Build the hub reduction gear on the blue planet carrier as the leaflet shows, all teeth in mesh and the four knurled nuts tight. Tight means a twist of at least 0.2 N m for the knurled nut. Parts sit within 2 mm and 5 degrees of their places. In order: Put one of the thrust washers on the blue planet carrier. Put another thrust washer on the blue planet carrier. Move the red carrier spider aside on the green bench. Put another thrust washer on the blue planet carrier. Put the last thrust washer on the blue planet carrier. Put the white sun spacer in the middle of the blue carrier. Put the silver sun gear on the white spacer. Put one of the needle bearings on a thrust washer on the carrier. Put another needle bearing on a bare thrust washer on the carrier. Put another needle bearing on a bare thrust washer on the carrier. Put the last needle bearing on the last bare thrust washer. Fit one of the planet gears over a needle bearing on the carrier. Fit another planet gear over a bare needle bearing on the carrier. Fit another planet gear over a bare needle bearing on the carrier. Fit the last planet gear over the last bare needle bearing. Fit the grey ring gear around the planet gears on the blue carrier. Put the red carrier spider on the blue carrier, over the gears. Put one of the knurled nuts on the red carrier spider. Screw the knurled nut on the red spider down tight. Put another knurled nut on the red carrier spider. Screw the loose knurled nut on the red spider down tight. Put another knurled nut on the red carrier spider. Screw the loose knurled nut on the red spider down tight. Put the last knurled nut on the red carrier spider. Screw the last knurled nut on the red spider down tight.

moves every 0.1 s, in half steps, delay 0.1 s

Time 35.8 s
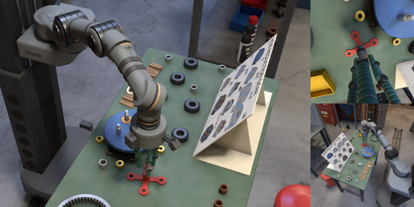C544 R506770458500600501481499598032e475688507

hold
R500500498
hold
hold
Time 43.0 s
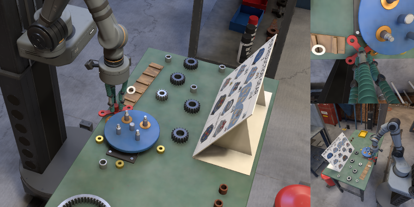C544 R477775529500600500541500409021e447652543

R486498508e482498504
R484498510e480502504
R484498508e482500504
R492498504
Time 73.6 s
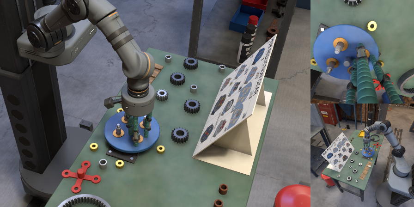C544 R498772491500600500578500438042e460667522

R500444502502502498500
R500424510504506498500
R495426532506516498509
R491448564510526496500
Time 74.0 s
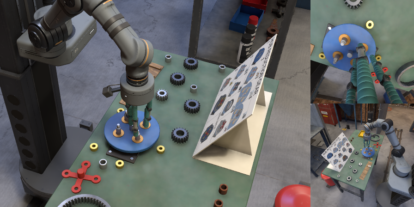C544 R498759492502600502576500435043e457662525

R488478588516534496500
R486502594518536496500
R484516596518534498500
R484518600518534498500
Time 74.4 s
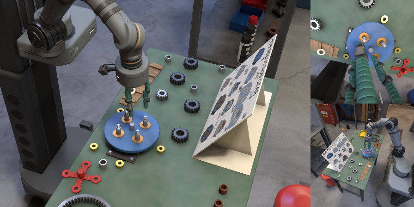C544 R495755510506599511558505419051e450656533

R484516600518534498500
R484516598520534500500
R484518598520534500500
R484520596520534500500e478496520
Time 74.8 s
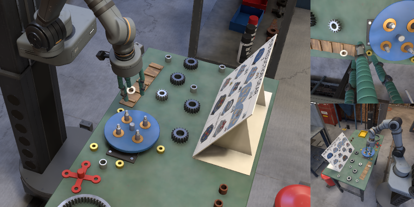C544 R492759532511597521536516408051e444652540

R482522596522534502500
R484526594522532502500
R491532576520528502500
R493540548516524502500
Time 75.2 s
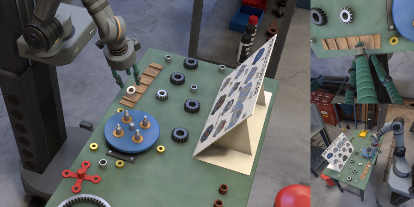C544 R489764552516593532512530405051e441651544

R496536522510516502500
R498518506
R500504502502500500500
hold
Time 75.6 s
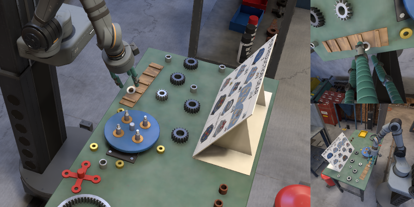C544 R488770557518592535502536407052e445653543

hold
R502512502
R502524506
R506532508500500498500
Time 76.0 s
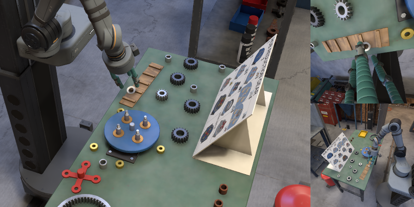C544 R488773557518592536503536407052e447654542

R508534510
R506530510
R502520508
R500510504
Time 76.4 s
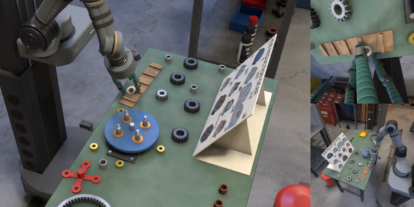C544 R489778559518591536503536407052e451657541

R500502500500500500476
R500502500
hold
hold
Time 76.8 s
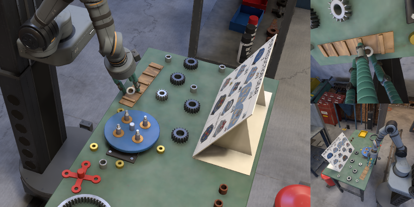C544 R489779559519591536503536407041e451658541

hold
hold
hold
hold
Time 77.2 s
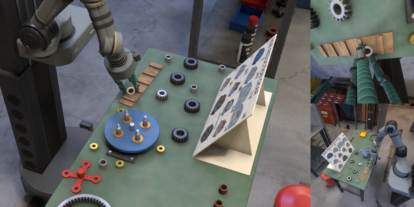C544 R489779560519591536503536407039e451658541

hold
hold
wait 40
R500498500
R500484496
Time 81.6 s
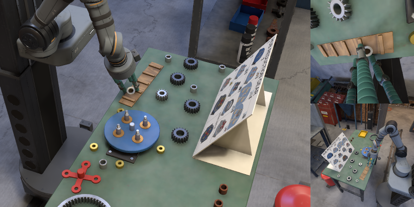C544 R489779560519591536503536407039e452658541

R504468488498500502500
R521470470486500508500
R541484455472500515500
R557506447462500521500
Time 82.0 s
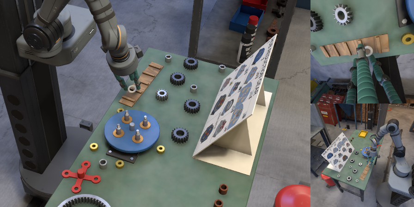C544 R493773554514595527501527404039e453654544

R561522447460500521500
R549530457464502517500
R533532469472502511500
R516528484482500506500
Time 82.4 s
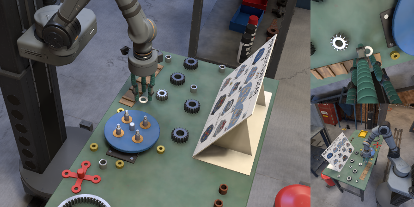C544 R503778545501600506499506400039e467655549

R506524494
R502516498
R500510500500500500514
R500504502500500500509
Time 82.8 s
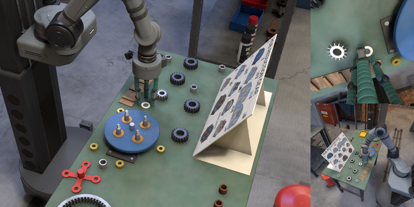C544 R504783544500600500499500400040e474658550

hold
hold
hold
hold
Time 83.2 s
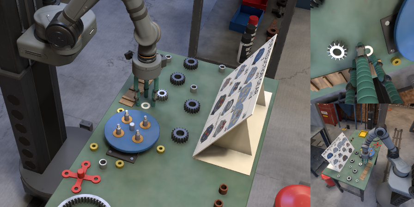C544 R504783544500600500499500400048e474658550

R500500492
R500498484
R500500478
R498502480
R500502488
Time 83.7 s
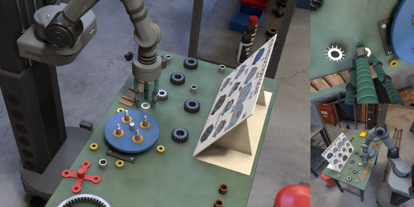C544 R504782541500600500499500400048e474659549

R498504496
hold
hold
R500504500
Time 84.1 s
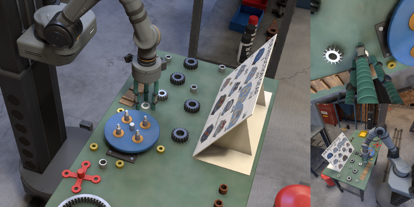C544 R504783540500600500499500400047e474659548

R500504500500500500490
R500504500500500500490
R500504500500500500490
R500504500500500500490
R500504500500500500490
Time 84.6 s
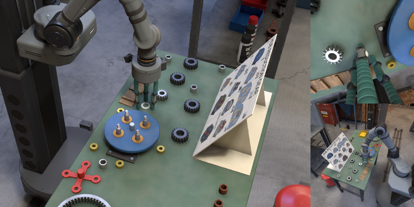C544 R504783540500600500499500400038e474659548

hold
hold
hold
R500492500500500500495
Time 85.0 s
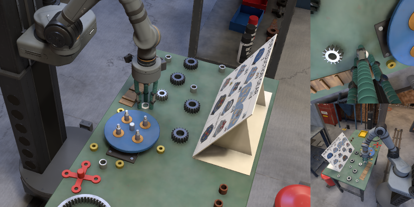C544 R504783540500600500499500400033e474659548

R500470500
R496444488500498500500
R491424470500494500500
R483422446500492500500
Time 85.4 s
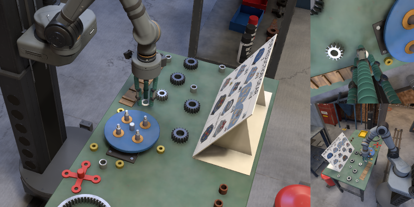C544 R503774538500600500500500400033e465654548

R477436426500490502500
R476452412500490502500
R474464405500490502500
R472476405500490500500
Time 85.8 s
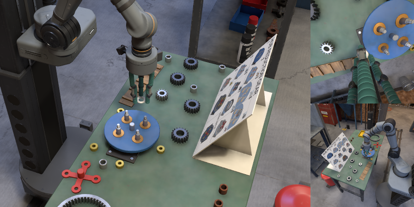C544 R500762524500600500507500400032e457652545

R470488403500488500500
R476506418498490500500
R485528446498492500500
R493532474
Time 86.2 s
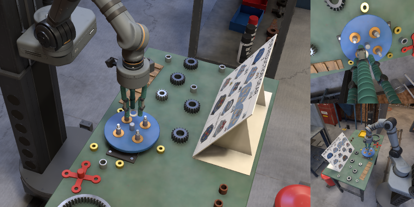C544 R494759505500600501515501401032e454654535

R496518492498498500500
hold
hold
R502500500
